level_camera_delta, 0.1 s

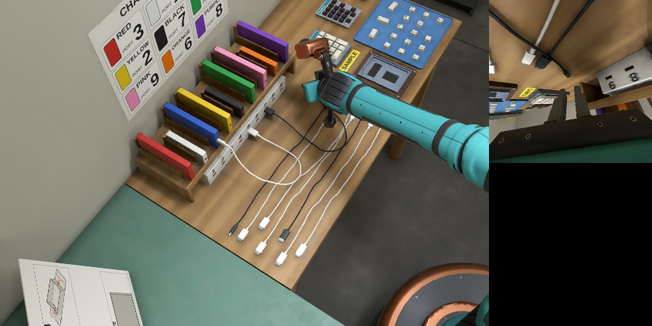R 119 1143 877, -21 71 68, -96 0 -29, 16. Camera 1199, -6 87 49, 100 6 0

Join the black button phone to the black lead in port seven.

R501517507501489500500
